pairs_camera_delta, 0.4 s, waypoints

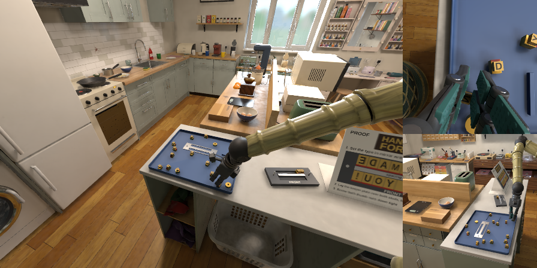R 70 203 705, -29 64 71, 57 -48 67, 13. Base. Camera 1506, 0 -81 -59

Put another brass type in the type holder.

position x=+5 y=-38 z=-27 rotation rx=+0.1 ry=-0.3 rz=-0.3 grip=-5 | base forward=+0 left=+0 turn_left=+0.0
